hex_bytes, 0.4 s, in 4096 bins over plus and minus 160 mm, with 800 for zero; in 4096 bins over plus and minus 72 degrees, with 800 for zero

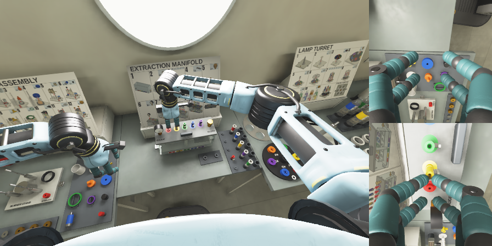R -56 523 363, -1 100 -1, 20 -1 -98, 3, tips 19 -10 131, 19 9 131, -19 11 131, -19 -13 131. L -265 497 168, 0 100 0, 21 0 -98, 32, tips 19 24 131, 19 -24 131, -19 -24 131, -19 23 131. Base. Head -5 55. Camera 717, 0 82 57, 100 0 0

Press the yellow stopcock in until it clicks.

8007FE8E880B8017F8FFF8008278018007EB80B8007CB8018008388007FD8067FE800800800B77800800800800800800800800800800800800800800800800800
